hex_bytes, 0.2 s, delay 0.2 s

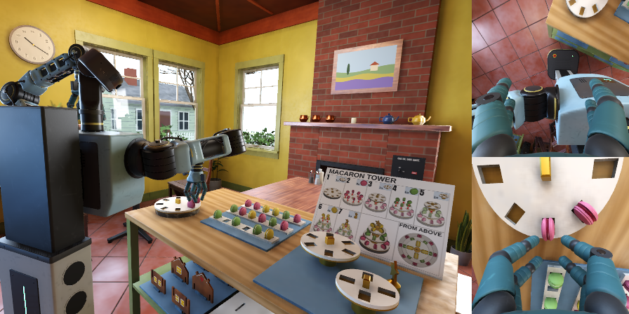R -179 366 1135, -1 100 -1, 56 2 83, 31, tips 19 -24 131, 19 23 131, -19 21 130, -19 -21 130. L -567 -2 949, 0 100 0, 94 0 -35, 112, tips 19 66 131, 19 -66 131, -19 -66 131, -19 66 131. Base. Camera 451, 0 14 99, 100 -3 0

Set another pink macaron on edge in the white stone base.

6AE8F681C7F3807B66B8F8008008008008008008008008008008008008008087FF800800800000800800800800800800800800800800800800800800800
